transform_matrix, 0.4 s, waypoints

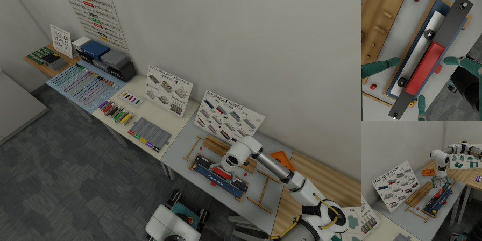R 406 -59 136, 0 0 -100, -100 1 0, 99, tips 0 -55 200, 48 28 200, -50 28 200. Base. Camera 94 31 1042, 45 29 -85, 54 -84 0
matrix: -0.014 -1.000 0.001 0.406 -1.000 0.014 -0.003 -0.059 0.003 -0.001 -1.000 0.136; gripper: 0.099; thumb: 0.000 -0.055 0.200; index: 0.048 0.028 0.200; middle: -0.050 0.028 0.200
base: 0.000 0.000 0.000

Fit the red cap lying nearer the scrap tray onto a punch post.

matrix: -0.191 -0.982 -0.001 0.427 -0.982 0.191 -0.001 -0.090 0.001 0.001 -1.000 0.154; gripper: 0.067; thumb: 0.000 -0.035 0.200; index: 0.033 0.019 0.200; middle: -0.035 0.020 0.200
